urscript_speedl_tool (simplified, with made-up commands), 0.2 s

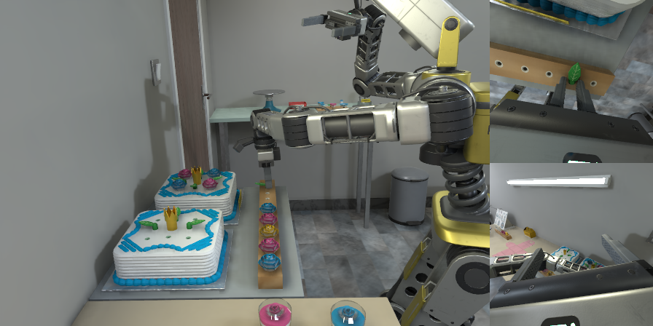R 206 -16 1121, -84 9 -53, -54 -27 80, 110. L 54 448 1162, 6 100 0, 4 0 100, 19. Base. Camera 1344, -2 31 95, 100 5 0

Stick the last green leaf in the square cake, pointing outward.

right: speedl(in_tool([0.000, 0.000, 0.000, 0.00, 0.00, 0.00]), a=5)
right: rq_move(0)
left: speedl(in_tool([0.001, -0.001, 0.002, 0.00, 0.00, 0.00]), a=5)
left: rq_move(215)
set_base([0.000, 0.000, 0.00])
